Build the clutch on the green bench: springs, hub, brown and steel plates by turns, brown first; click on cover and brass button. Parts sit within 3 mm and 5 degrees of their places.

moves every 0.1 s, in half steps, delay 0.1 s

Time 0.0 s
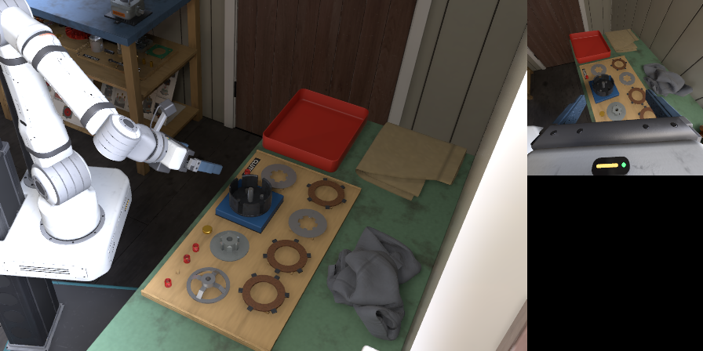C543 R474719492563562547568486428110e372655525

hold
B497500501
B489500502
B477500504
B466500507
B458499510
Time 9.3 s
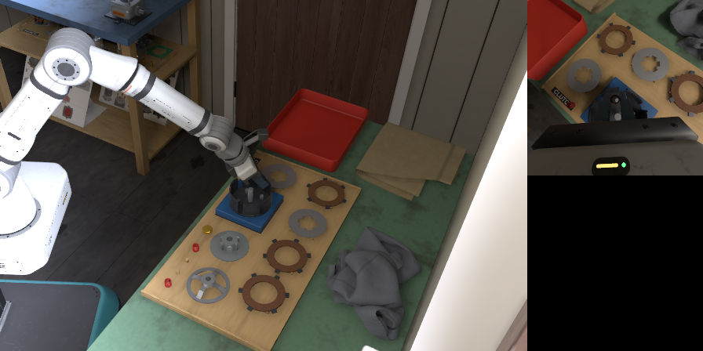C543 R511775532552584517530500405016e405673519

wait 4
R501518498
R504534497
R504540497
R501532498
R498524499
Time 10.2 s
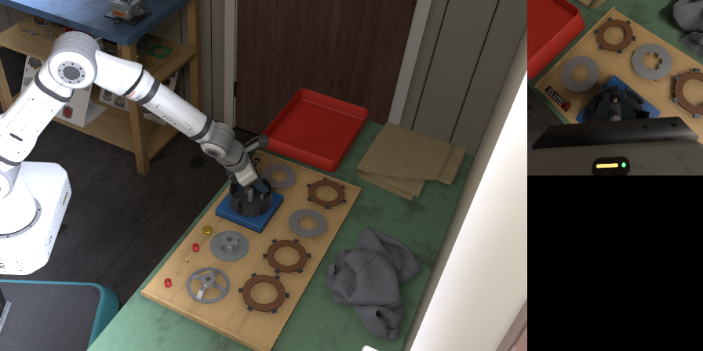C543 R512781532552584517530501405016e407675519

R500520500
R500518500
R500518500500502500510
R498516499497502501506
hold
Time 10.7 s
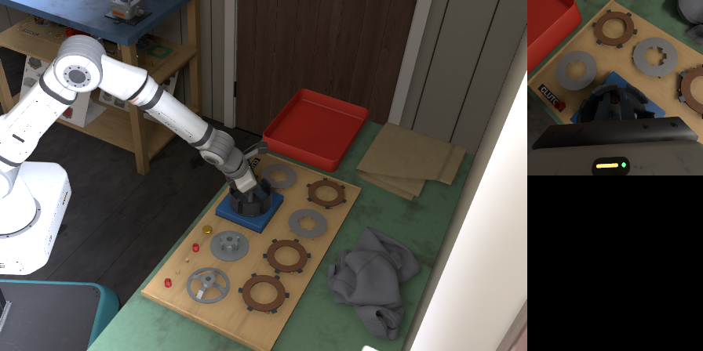C543 R512786532552584517530501405018e410678519

hold
hold
hold
hold
hold
R502470501
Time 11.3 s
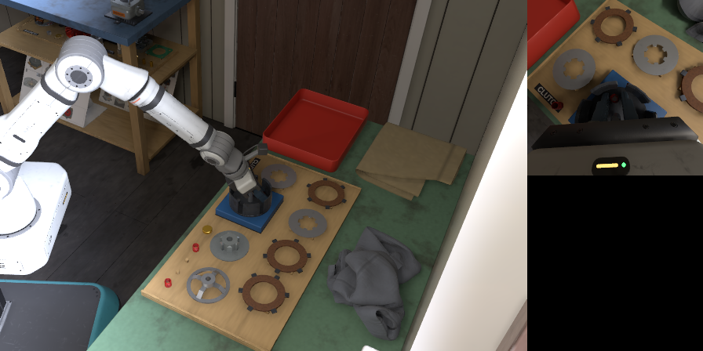C543 R512787532552584516530500404022e410678519

R502438501502500501508
R499418502500498500500
R496424505499496502500
R493450519495486506500
R488480534490478513500
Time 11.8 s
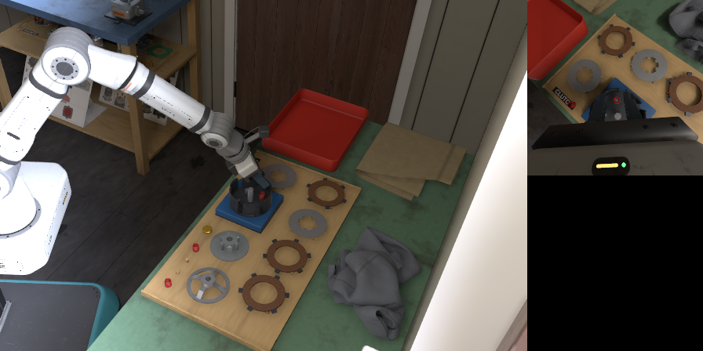C543 R512772533551585517532500405030e404673519

R485502542485472517500
R484508543485470517500
R482510543485470517500
R484512543485470517500
R484512543485470517500
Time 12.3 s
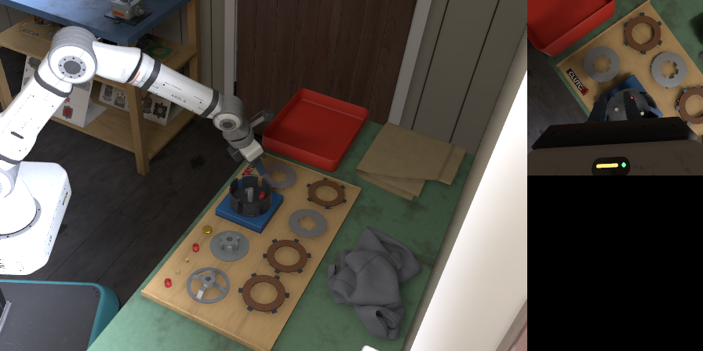C543 R508772543533593516554495416030e406675523

R483512541485470517500
R483514541486470516500
R483516541485470517500
R483518541485470517500
R483522541485470517500
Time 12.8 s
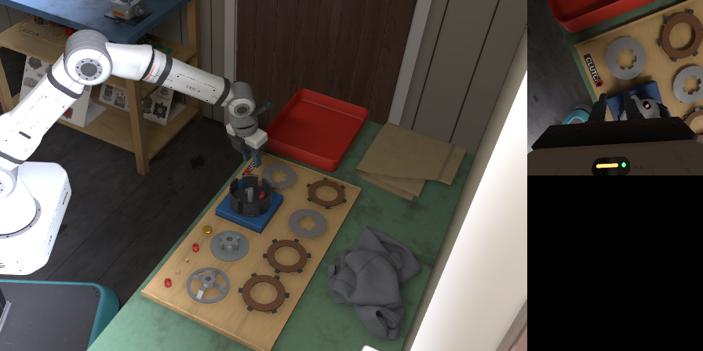C543 R504776553515598510575495434030e411680529

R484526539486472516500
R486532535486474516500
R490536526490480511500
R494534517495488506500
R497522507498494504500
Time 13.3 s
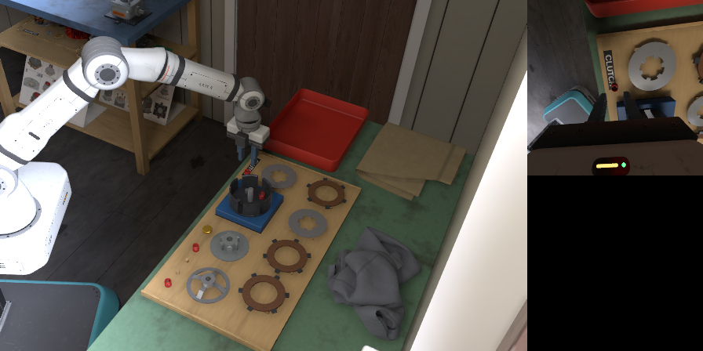C543 R501784562501600501588499453030e417688537

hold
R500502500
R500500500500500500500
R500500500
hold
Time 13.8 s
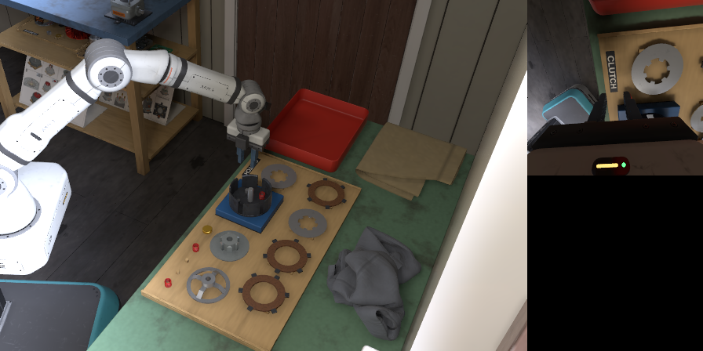C543 R501786563500600500589500454030e419690538

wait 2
R503498495500508500500
R506494487500516500500
R511492481500524500500
R513492477500530500500
R513496477500532500500
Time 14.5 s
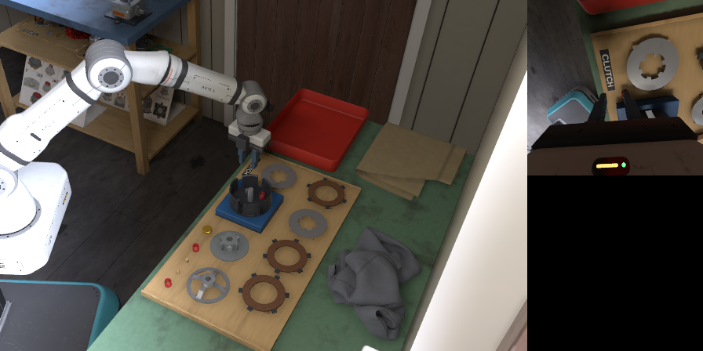C543 R502785560500600500584500446030e419690537

R513498477500530500500
R510504483500524500500
R506508487500516500500
R503508495500508500500
R502502496500504500500
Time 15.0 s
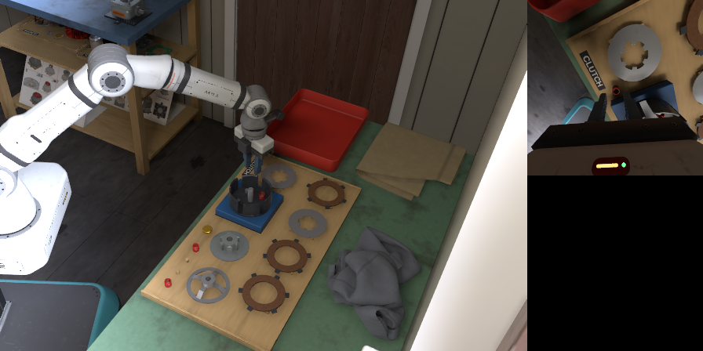C543 R504785555500600500569500428030e421691535

R501500498
hold
hold
hold
R498516499
R498532499
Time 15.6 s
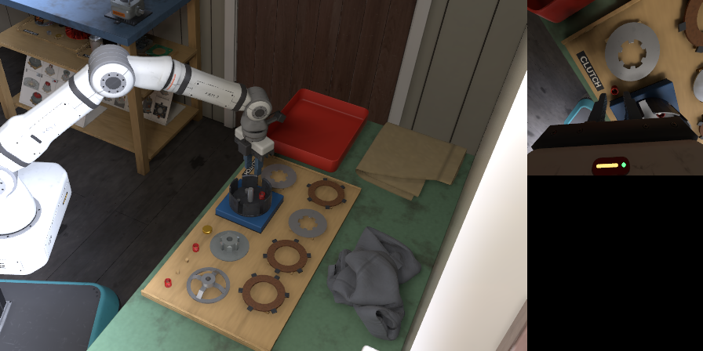C543 R505786555500600500568500427030e421692535

R498540499
R500534500
R498524499
R500516500
R500506500
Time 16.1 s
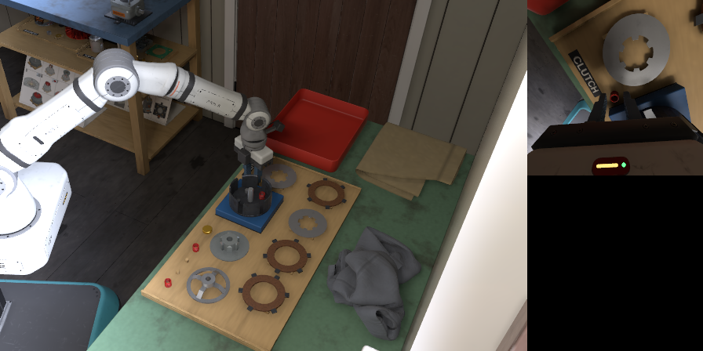C543 R504794555500600500568500427030e423695535

hold
hold
R500498500499500497496
hold
R500500500500500500496
R498500499502500501496
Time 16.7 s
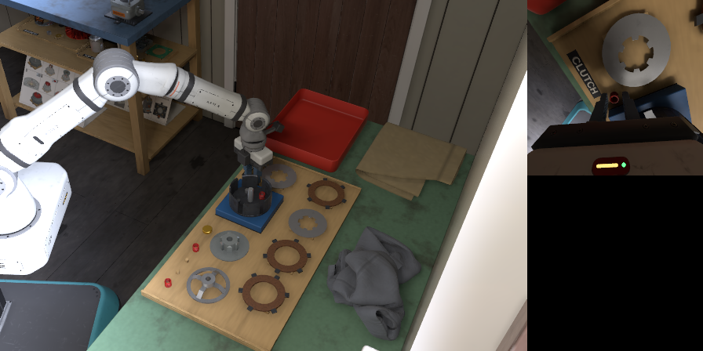C543 R504794555501600500568499427026e423694535

R498500499500500500496
R500498500500500500496
R500500500500500500496
R500500500500500500496
R498500499500500500496
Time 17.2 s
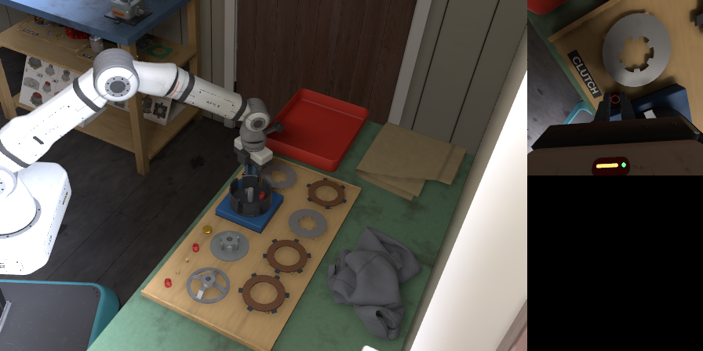C543 R504795555500600500568500427016e423695535

hold
R500500500500500500496
hold
R500500500500500500505
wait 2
R500482500
R500464500
R499444497500494500500
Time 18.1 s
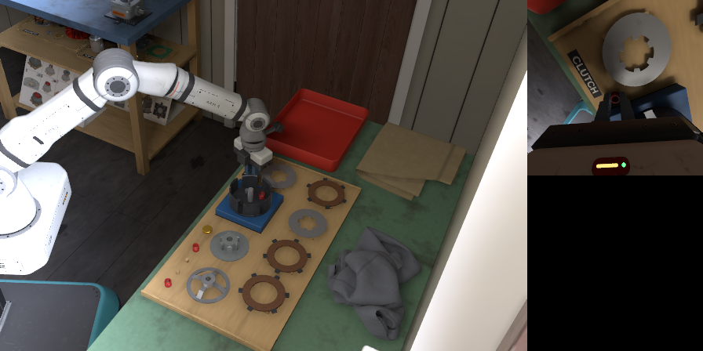C543 R504794555500600500568500427015e423694535

R497436492500484500500
R498438486500474500500
R496448480500466500500
R496462480500462500500
R496472480500462500500
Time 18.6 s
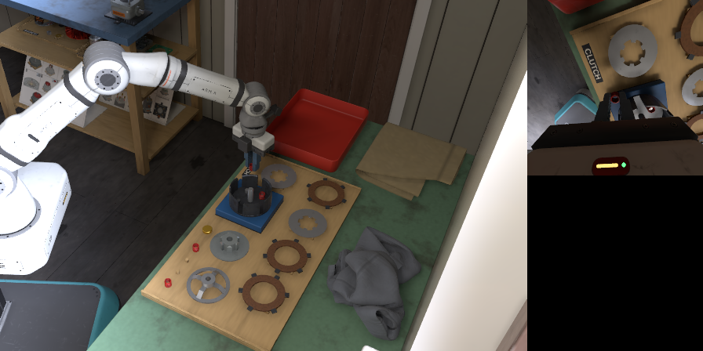C543 R504779552501600500579500439015e419688533

R496478480498462499500
R497482479498460499500
R497484479500460500500
R497486479500462500500
R496488480500462500500
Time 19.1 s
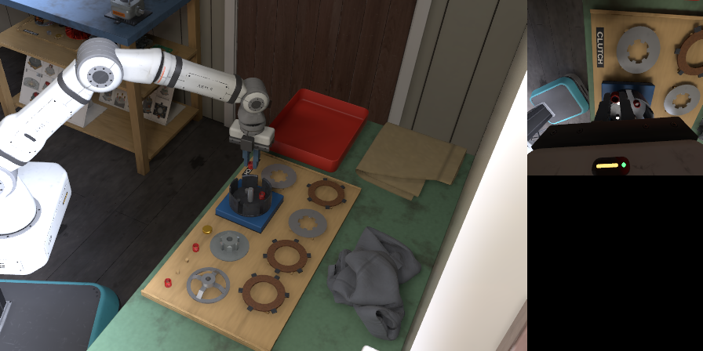C543 R503774547501600500595499470015e416685530

R496490480500462500500
R496492480500462500500
R497494479500460500500
R495494478498460499500
R497498479498462499500
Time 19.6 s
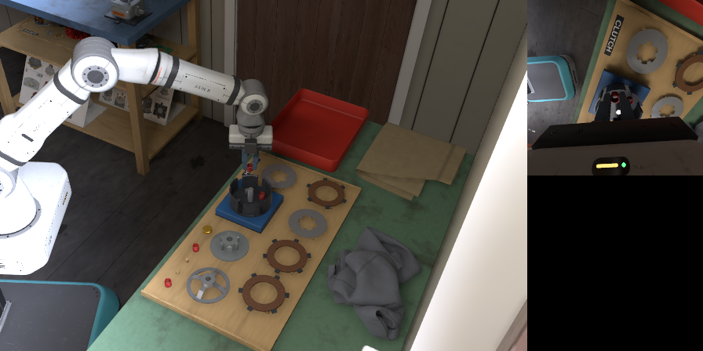C543 R502771542500600501600500504015e415683528

R496502480500462500500
R495510482500464500500
R496518485500472500500
R498524490500482500500
R500518496500492500500
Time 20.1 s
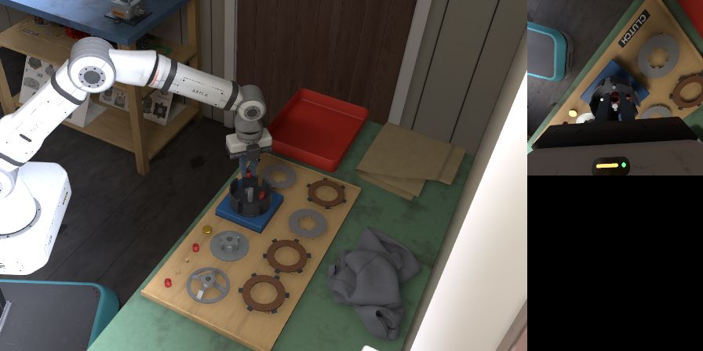C543 R501773537500600500594500535015e414682525

R501508498500496500500
hold
R500500500
hold
hold
hold
